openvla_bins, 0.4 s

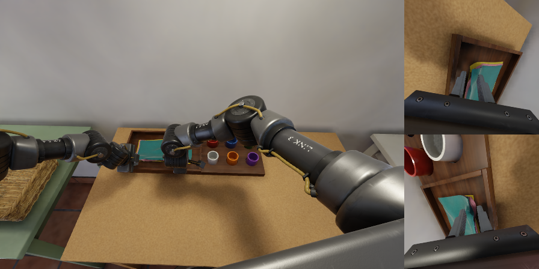R -83 119 829, 1 20 98, -3 98 -20, 26. L -301 113 833, 1 20 98, 3 -98 20, 26. Base. Head -12 50. Camera 1546, 0 -64 -77

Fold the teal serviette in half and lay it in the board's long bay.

158 129 79 106 127 128 99 118 127 81 106 128 128 99 128 128 128 128 128
